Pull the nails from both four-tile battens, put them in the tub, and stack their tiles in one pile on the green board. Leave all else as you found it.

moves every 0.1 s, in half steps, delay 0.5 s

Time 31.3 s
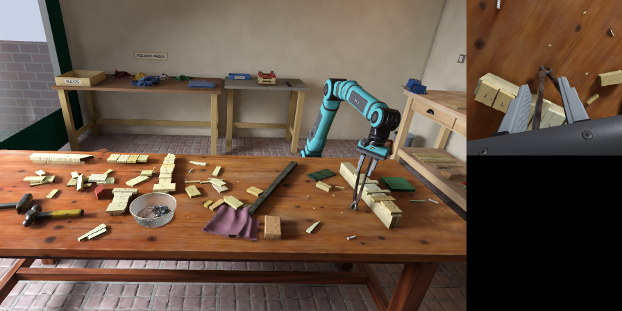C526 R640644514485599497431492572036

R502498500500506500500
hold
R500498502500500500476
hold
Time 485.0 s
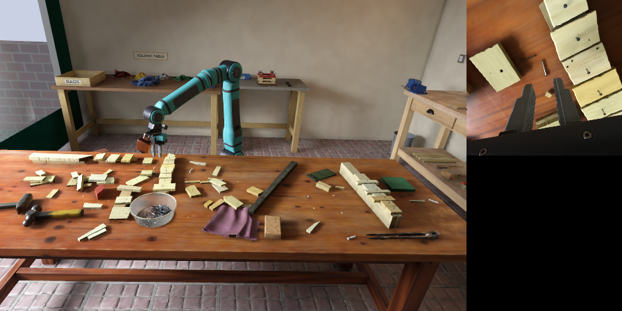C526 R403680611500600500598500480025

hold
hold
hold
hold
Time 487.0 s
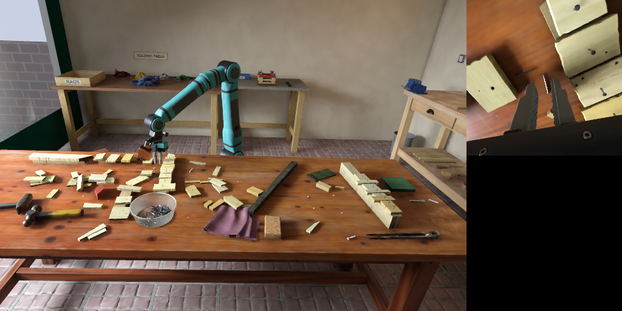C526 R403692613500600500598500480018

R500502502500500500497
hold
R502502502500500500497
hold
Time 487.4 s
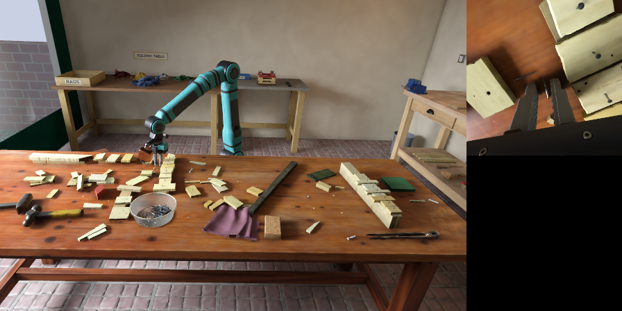C526 R403694613500600500598500480017

R502502502500500500497
hold
hold
hold
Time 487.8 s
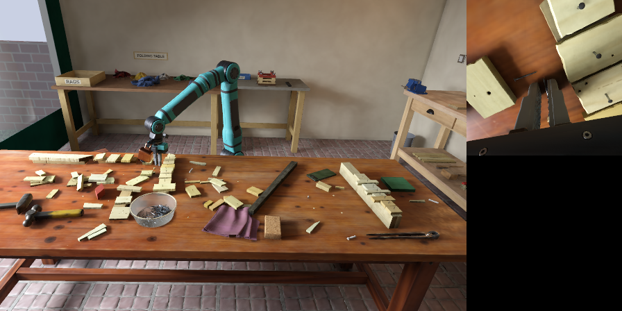C526 R403694613500600500598500480010

hold
hold
hold
hold
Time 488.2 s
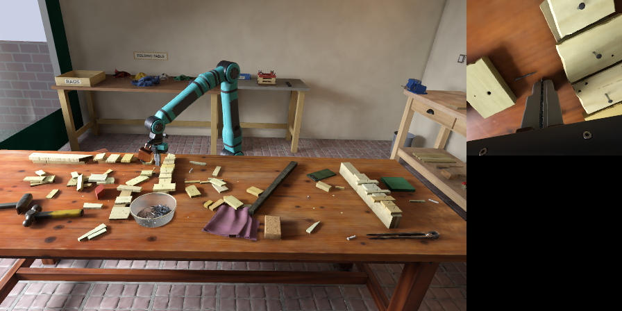C526 R403694613500600500598500480001

hold
hold
hold
hold
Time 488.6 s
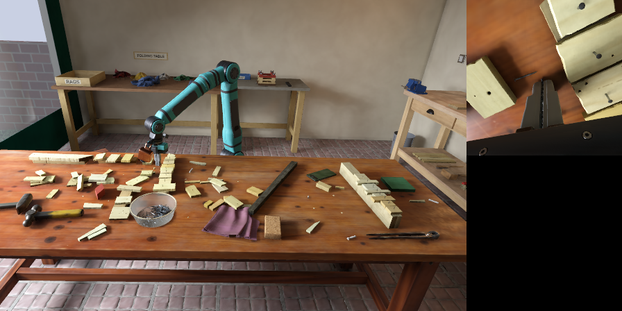C526 R403694613500600500598500480001

R502498500
R502484500
R502468500
R502444500
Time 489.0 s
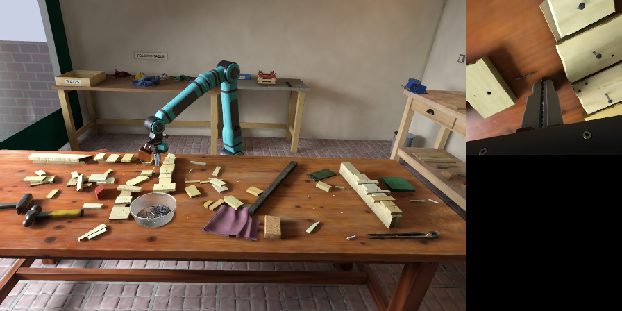C526 R403694613500600500598500480001

R502426502
R502416502
R500414502
R500428502
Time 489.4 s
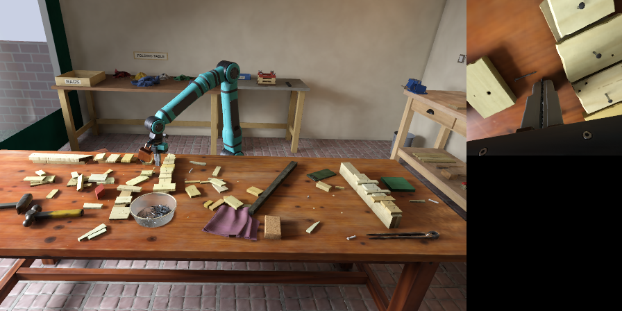C526 R403694613500600500598500480001

R500446502
R502468502
hold
hold
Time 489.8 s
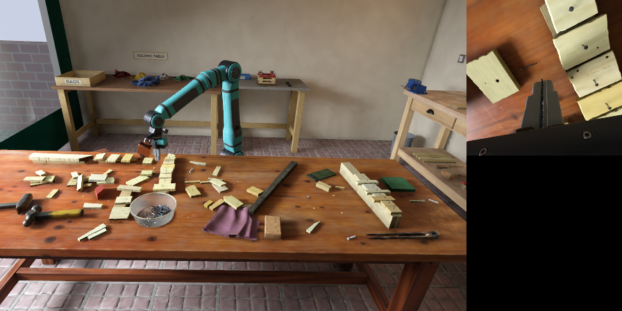C526 R403685612500600500598500480001

hold
hold
hold
hold
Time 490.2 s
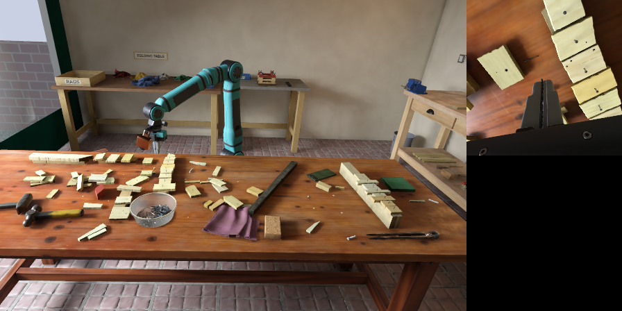C526 R403675613500600500598500480001

hold
hold
hold
hold
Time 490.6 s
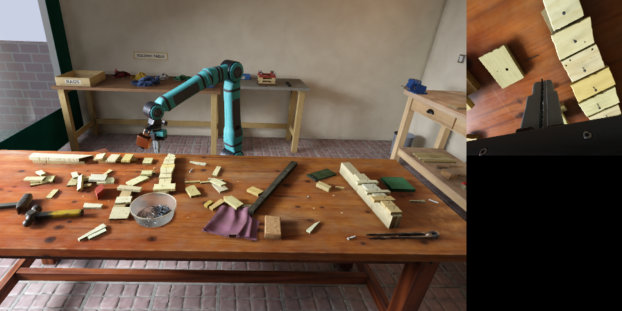C526 R403675613500600500598500480001

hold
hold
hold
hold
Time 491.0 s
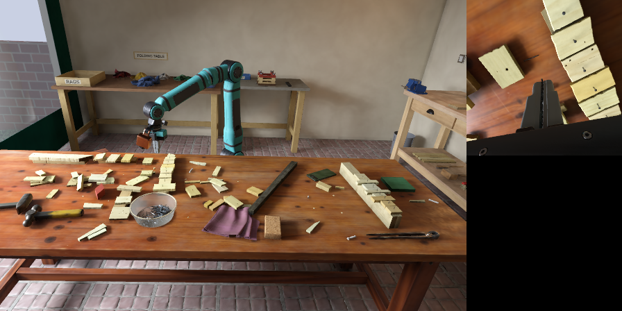C526 R403675613500600500598500480001

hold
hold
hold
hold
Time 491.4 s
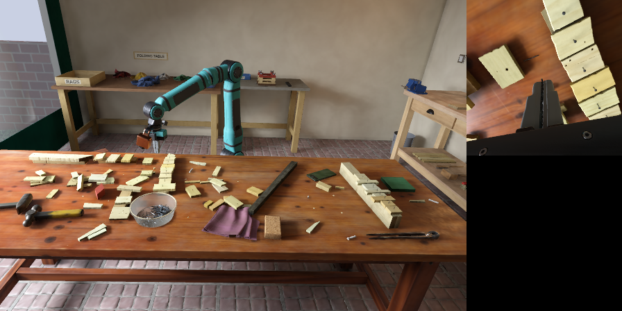C526 R403675613500600500598500480001

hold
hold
R507490459500508500500
R513484418500516500500
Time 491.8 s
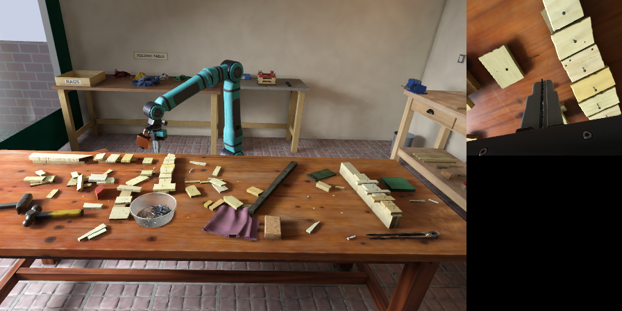C526 R403675613500600500598500480001

R519484374500522500500
R521488356500526500500
R524492345500528500500
R525494341500528500500
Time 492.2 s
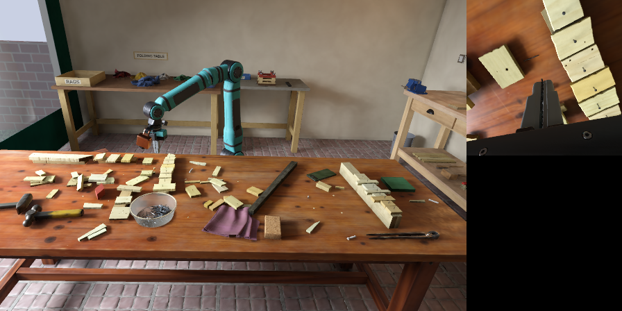C526 R403675613500600500598500480001

R525496339500530500500
R527498339498530500500
R525498339498530500500
R527498339498530500500
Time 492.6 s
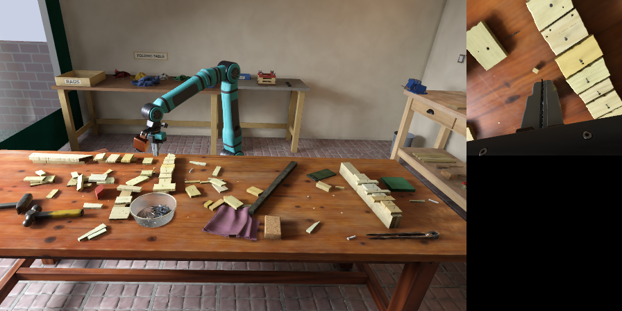C526 R405673597500600500596500471001

R524498337498528500500
R527498339498528500500
R525498339498530500500
R527498339498530500500
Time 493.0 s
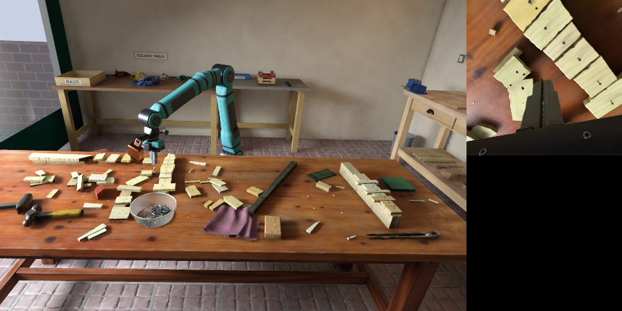C526 R409673572500600501590500456001

R525498339500530500500
R525502341500528500500
R524514351500526500500
R522530366498522500500
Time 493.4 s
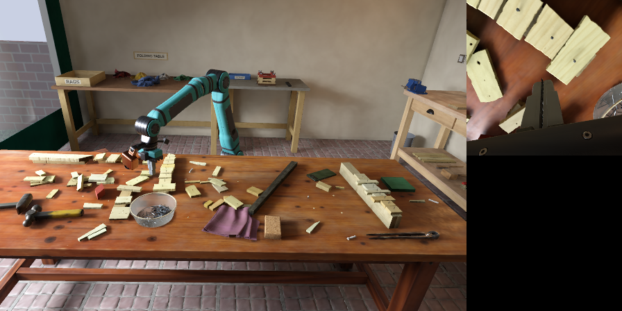C526 R413673544500600501581500441001

R520550390498516500500
R515564413498512500500
R511566444
R506560469
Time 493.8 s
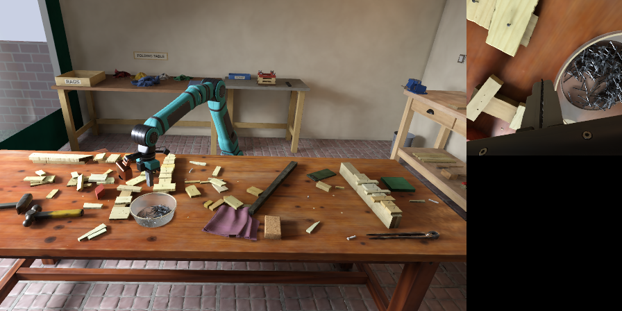C526 R416673522500600501572501430001

R504544487
R504530497
R502516502
hold
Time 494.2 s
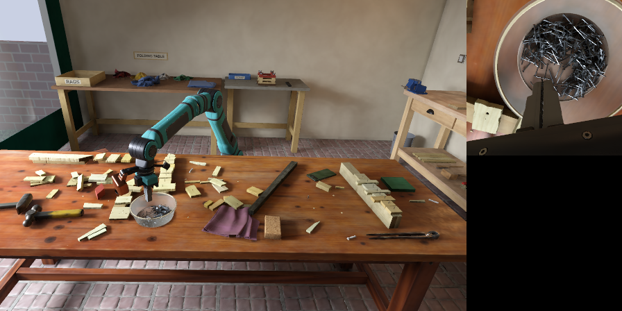C526 R419679503500600501564501423001

hold
hold
hold
hold
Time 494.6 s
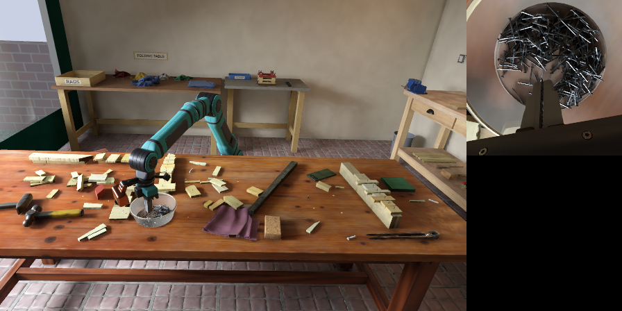C526 R420688499500600500563500422001

hold
hold
hold
hold
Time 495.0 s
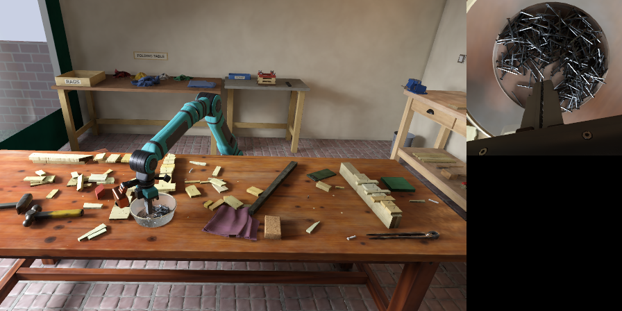C526 R420689499500600500563500422001

hold
hold
hold
R502496500500500500524
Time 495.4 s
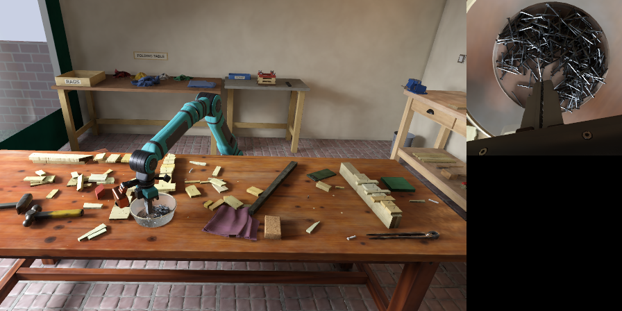C526 R420689499500600500563500422001

hold
hold
hold
hold
